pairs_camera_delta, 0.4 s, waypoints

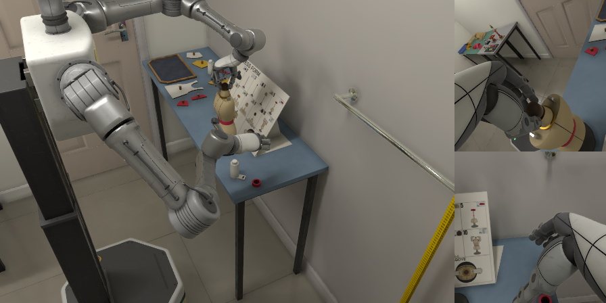R 85 -27 1478, 9 17 98, 98 -17 -6, 100, tips 9 -7 134, 24 109 135, 7 109 135, -11 110 131. L -9 -263 1562, 1 77 64, 98 13 -18, 20, tips 16 -32 134, 26 -70 135, 6 -67 135, -11 -47 60. Base. Camera 1916, -1 -77 -64

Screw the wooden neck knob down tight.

R: position x=+0 y=+0 z=-1 middle middle_x=+0 middle_y=+0 middle_z=+0 ring ring_x=+0 ring_y=+0 ring_z=+0 | L: position x=+1 y=+1 z=-1 rotation rx=-0.1 ry=-5.5 rz=-4.3 grip=+3 thumb thumb_x=+0 thumb_y=+2 thumb_z=+0 index index_x=+0 index_y=-2 index_z=+0 middle middle_x=+0 middle_y=-2 middle_z=+0 ring ring_x=+0 ring_y=+0 ring_z=+0 | base forward=+0 left=+0 turn_left=+0.0
